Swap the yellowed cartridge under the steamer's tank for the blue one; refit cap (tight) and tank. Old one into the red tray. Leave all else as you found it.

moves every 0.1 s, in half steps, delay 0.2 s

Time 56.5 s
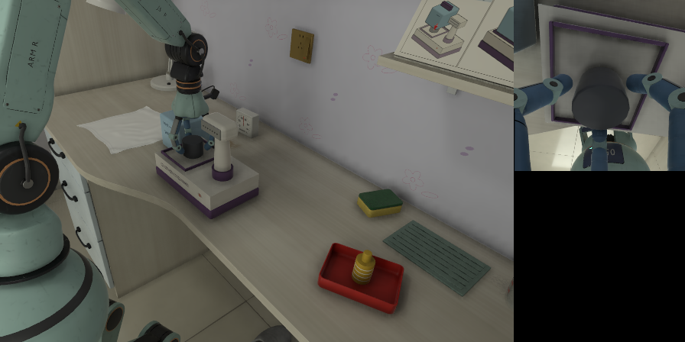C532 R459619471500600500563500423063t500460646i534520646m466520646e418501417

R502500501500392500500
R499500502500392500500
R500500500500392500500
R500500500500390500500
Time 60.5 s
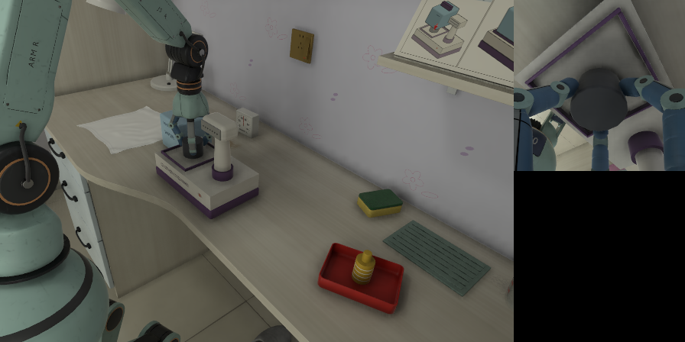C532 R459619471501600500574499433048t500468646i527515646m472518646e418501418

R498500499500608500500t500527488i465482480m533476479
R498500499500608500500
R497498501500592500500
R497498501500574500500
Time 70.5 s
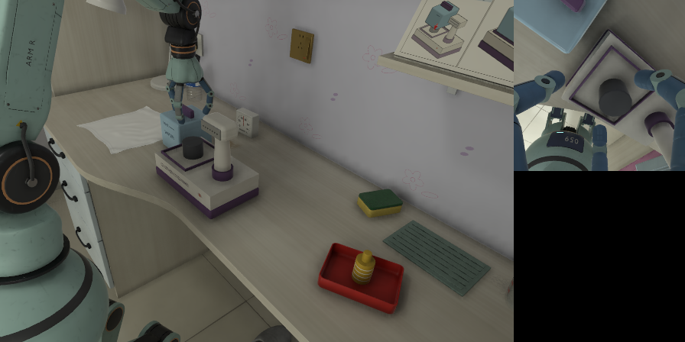C532 R454601486501600499585499448080t500452646i542524646m459524646e415500419

R489498549502418501500
R489498554502416501500
R489502561502416501500
R488502563500424500500
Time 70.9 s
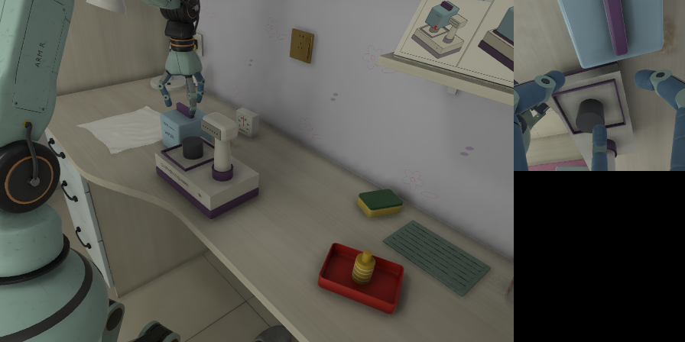C532 R452600498500600500600500509080t500452646i542524646m459524646e417504426

R488502563500434500500
R490502555502448501500
R491502542502466501500
R493500526503482499500
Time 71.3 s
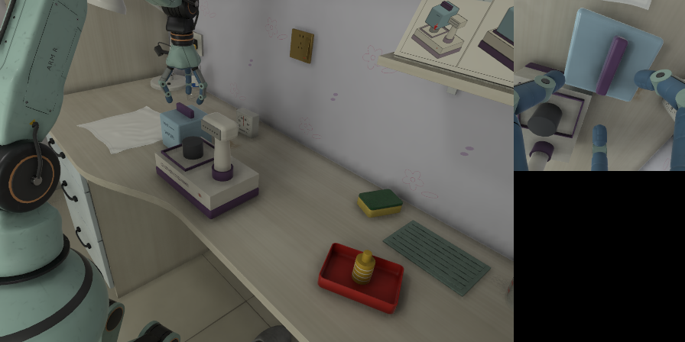C532 R449601512500600500581501559080t500452646i542524646m459524646e419511435

R497500512
R501500503500498500500
hold
hold
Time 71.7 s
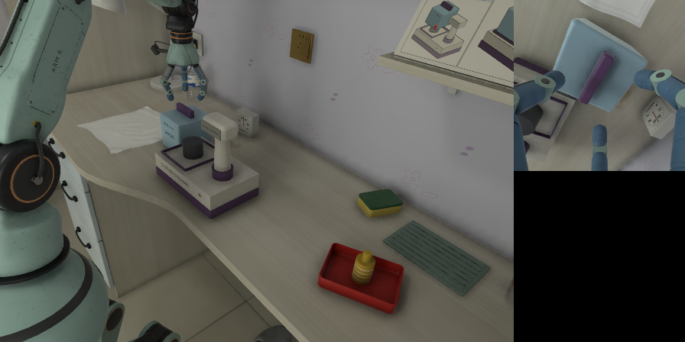C532 R449601515500600500577500563080t500452646i542524646m459524646e419512437

R498510499t500510500i491495500m509494500
R497520498t500512500i489494500m510494500
R499528497500498500500t500512500i490494500m510494500
R499532497t500511500i490494500m510494500
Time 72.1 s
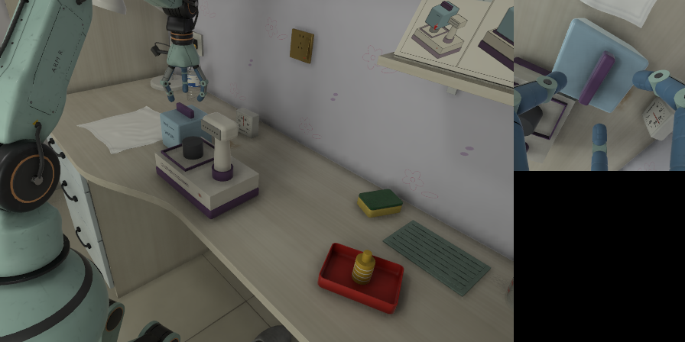C532 R448603514500600500577500563065t500460646i536521646m465520646e419513438

R498530499t500511500i490494500m510494500
R498526499t500511500i490494500m510494500
R500522500t500511500i490494500m510494500
R500518500t500511500i490494500m510494500
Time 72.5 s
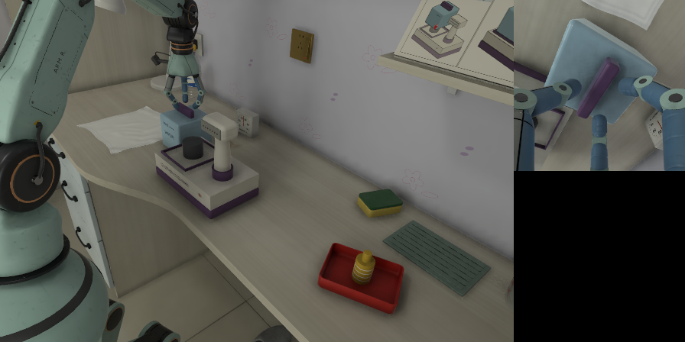C532 R448609514500600500577500564038t500474646i524514647m476514646e419514439

R500512500i492496500
R500508500t500502499i495497498m505497498
Rt500507496i490493494m510493494
Rt500513493i485490490m515489490
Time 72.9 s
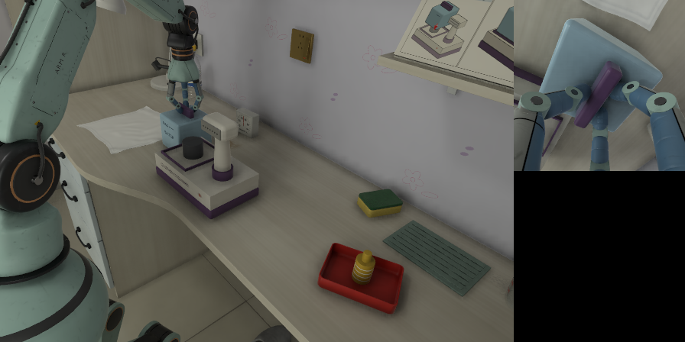C532 R448612514500600500577500564020t500481646i515510646m485510646e420515440

Rt500514493i487490491
R500496500t500516493i491489494m510489494
R500480500t500516492i495489496m506489495
R500460500t500515493i496489496m504489496
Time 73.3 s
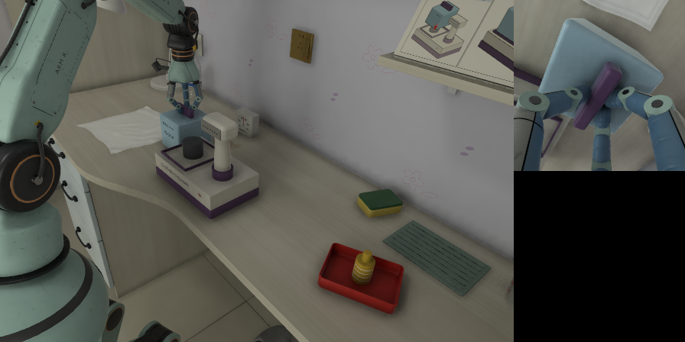C532 R448612514500600500577500564011t500482646i508508643m492509643e420515440

R499440495499500502500
R499424486i497488496m503488496
R501420471500500504500
R506420455499498506500
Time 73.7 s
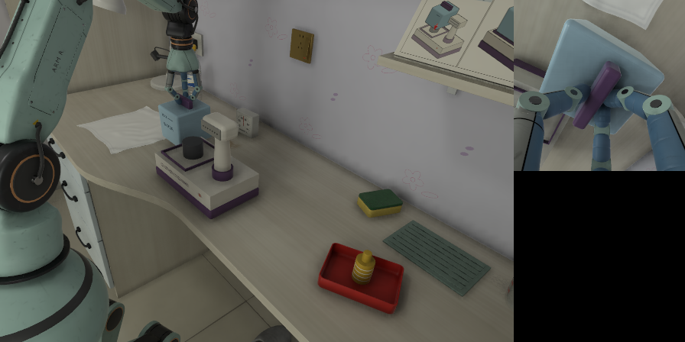C532 R448598512499600500577501564011t500481646i508508643m492508643e418511436

R513430440498498508500t500517492i498488496m502488496
R519440430498500508500
R525450424499500506500t500517491i499488496m501487496
R529460420497500505500
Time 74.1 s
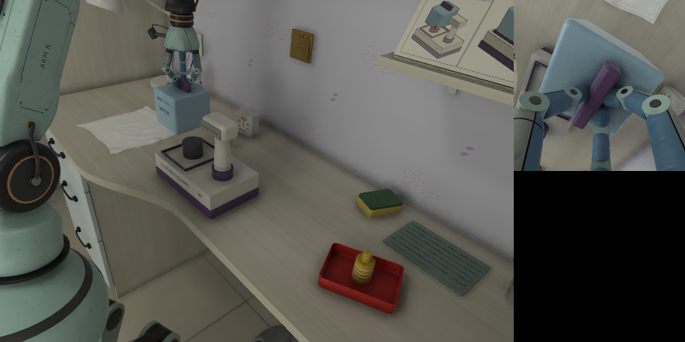C532 R450585500494600499576505565011t500481647i509507643m492507644e417503424

R533472417496500507500t500518491i500488497m500487497
R535482418497500505500
R532494428498500503500
R526502441498498503500
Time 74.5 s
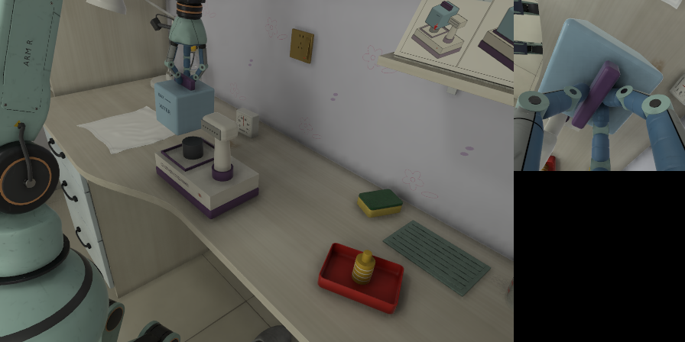C532 R457578482490599499576509565012t500480647i509507644m492507644e414498413

R520508458
R514510473
R507506485
hold
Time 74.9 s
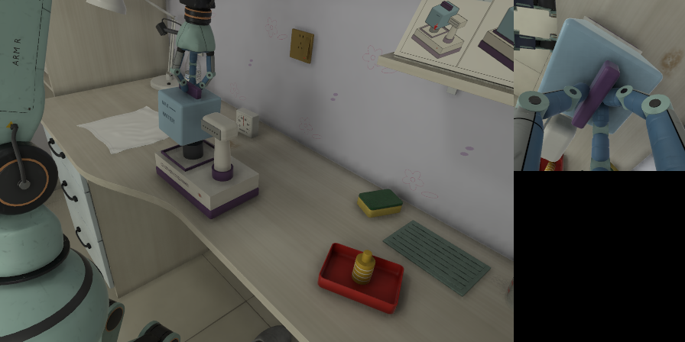C532 R461580471488599498575511565012t500480647i509507644m492507644e413497409

hold
Rt500519490i501488497m499488496
R502500501
R502508501501502503500
R503516502502502504500
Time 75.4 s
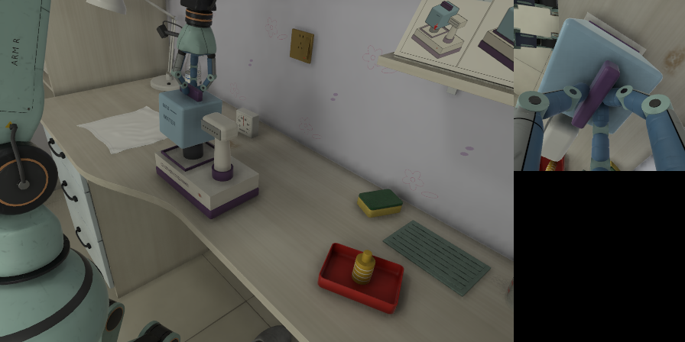C532 R461580471488599498575511565012t500480647i509507644m491507644e413497409

R503526502
R499532502
R497534501499500502500
R498530499
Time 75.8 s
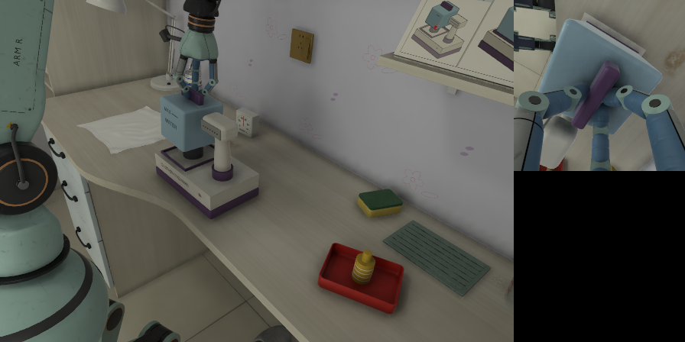C532 R462585472486599499575511565012t500480647i509507644m491507643e415497411

R500524500
R500516500
R507508500
R513504498
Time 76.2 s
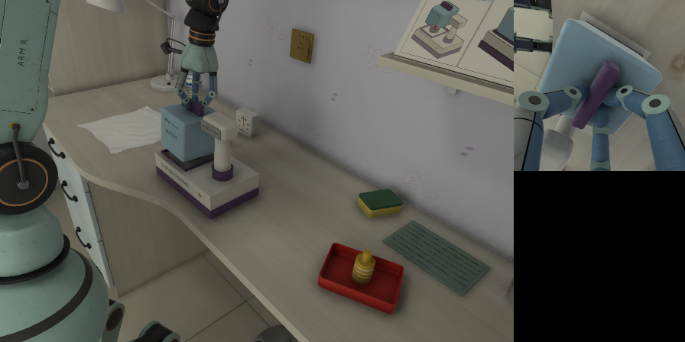C532 R461591472486599498575512565012t500480647i509507644m491507643e416498412

R513504498501500498500
R507504500500500496500
R496506500501500491500
R486508501500500488500
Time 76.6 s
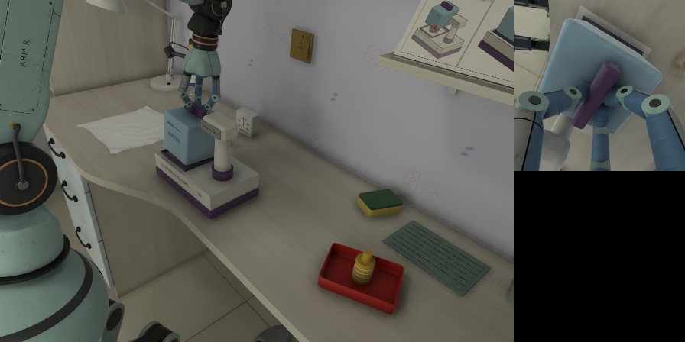C532 R464593471487599499575511565012t500481646i509507644m491507643e417499413

R484510500499500490500
R486508501499500490500
R492504502
hold
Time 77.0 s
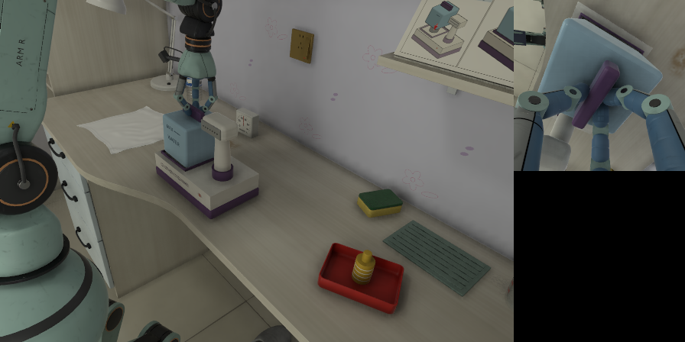C532 R461595472495600498576505565012t500480647i509506644m491507643e414497411

R500500500
hold
R500502500t500515493i498495498m502495499
R500500500t500505498i500497499m500497499
R500498500t500499500i501500500m499500500
Rt500496500i503501500m497501500
R500496500t500495500i505502500m495502500
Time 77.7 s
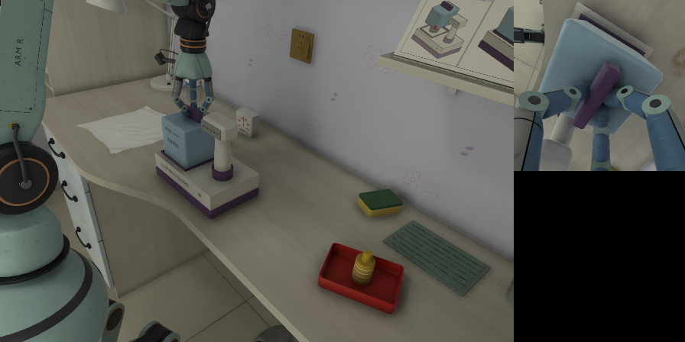C532 R461595472496600498576505565014t500478647i509508644m491508644e414497411

R500486500t500484500i520510502m480510502
R500472500t500474499i530516502m470515502
R499458497t500469499i534519502m466518502
R494446494t500479500i524513501m476513501
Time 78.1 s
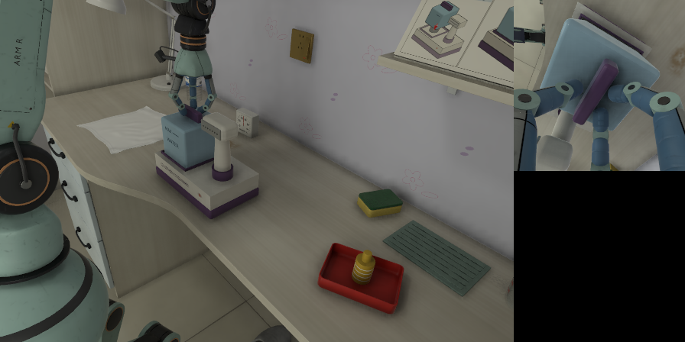C532 R461591472496600498576504565049t500463647i526516646m475516646e413497410

R481436484501500498500t500490500
R467432473502500497500m494503500
R462440466502500497500
R464450467500500496500
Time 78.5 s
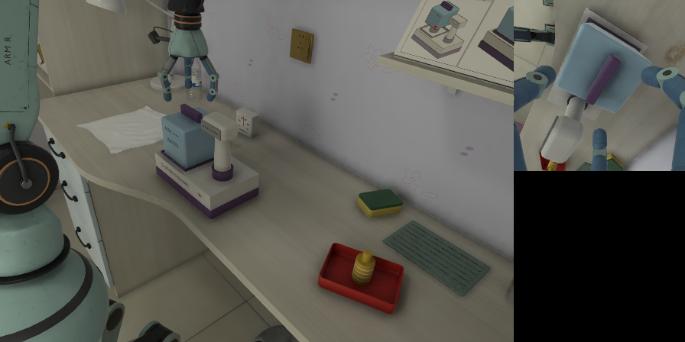C532 R457578468497600499576502565098t500442647i549529647m451529647e407494402

R472464474
R477474479
R488486488
hold
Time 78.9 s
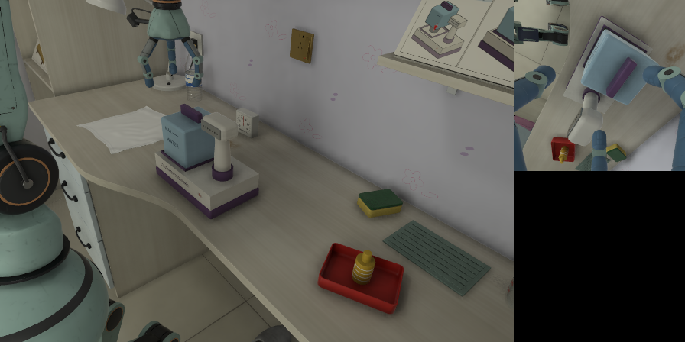C532 R449569462500600500576500565099t500442647i550529647m450529647e400492393

hold
hold
hold
hold
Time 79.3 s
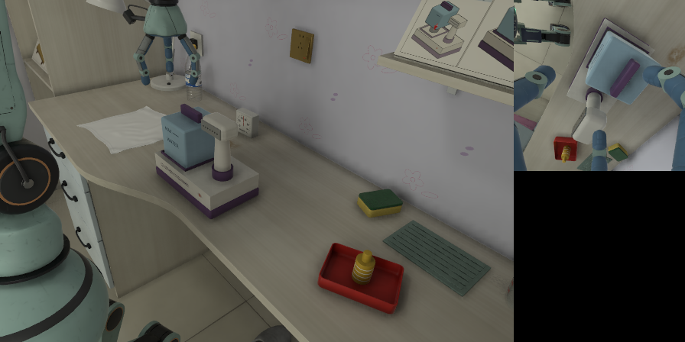C532 R449569462499600499576501565099t500442647i550529647m450529647e400492393

hold
hold
hold
hold
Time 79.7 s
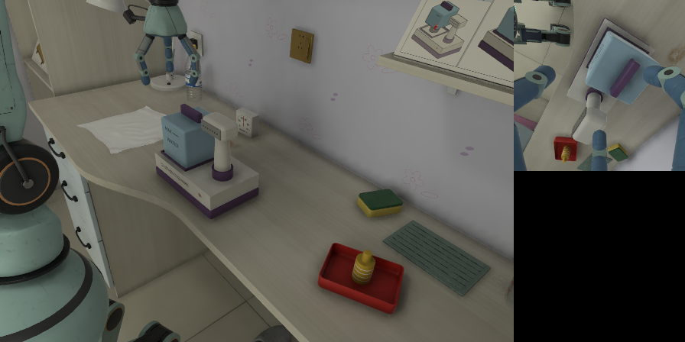C532 R449569462499600499576501565099t500442647i550529647m450529647e400492393

hold
hold
hold
hold
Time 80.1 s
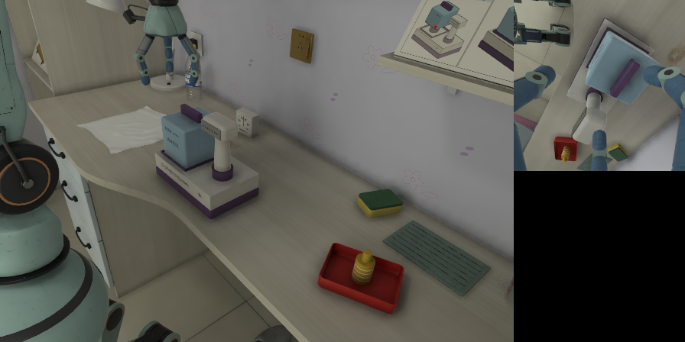C532 R449569462499600499576501565099t500442647i550529647m450529647e400492393

done
